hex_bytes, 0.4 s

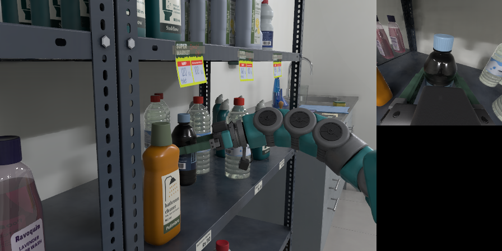R -26 216 860, -96 26 12, 13 0 99, 66. Camera 1224, 0 18 98, 100 0 0

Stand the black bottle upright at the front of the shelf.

74F8156308008008004D2
